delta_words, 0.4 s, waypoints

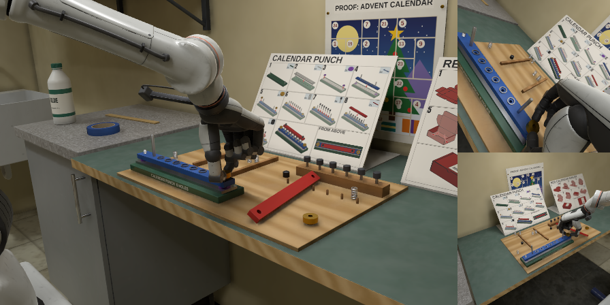R -21 317 899, 2 100 3, 42 -4 91, 10, tips 22 44 155, 26 86 157, 9 63 98, -14 59 88, -31 58 80. Base. Camera 1229, -1 28 96, 100 5 0

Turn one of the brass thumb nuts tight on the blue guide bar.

R right 0 tipaway 0 open 7t501496500i501505500m500500500l500500500 B500500500
